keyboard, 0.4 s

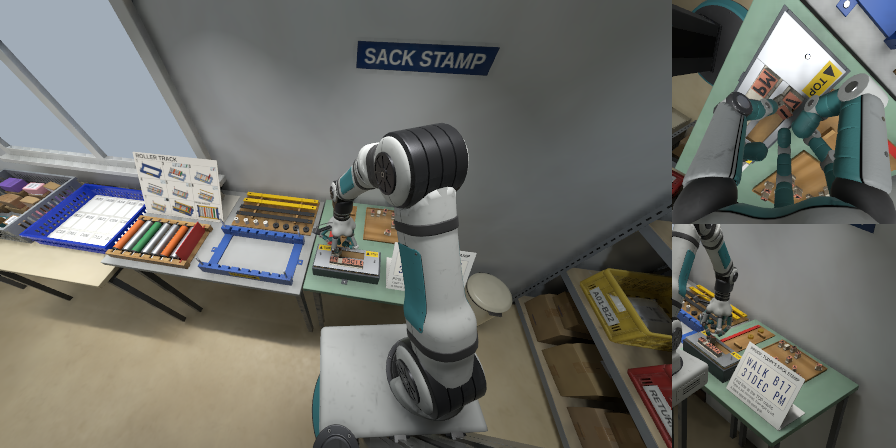R 16 735 481, -3 99 -16, 42 16 89, 26, tips 0 -26 147, 26 -9 109, 11 15 147, -11 15 146, -26 -8 108. Base. Camera 851, 0 78 62, 100 0 0

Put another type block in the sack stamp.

> f11 s1 k1 e3 l1
